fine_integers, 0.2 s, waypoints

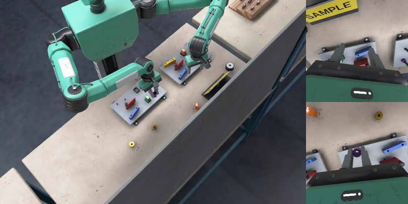R 454 78 993, 27 6 -96, 19 -98 -1, 21. L 440 339 1004, 0 0 -100, -14 -99 0, 64. Camera 1210 -255 2420, -44 19 -88, 48 87 -6
45392,7809,99339,-30577,-2924,-4371,2077,43956,33856,100432,31312,-2233,-58,6368

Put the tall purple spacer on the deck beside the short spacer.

41281,10045,100064,-30451,-3861,-4205,1685,44383,38843,99618,31453,-42,-139,6368
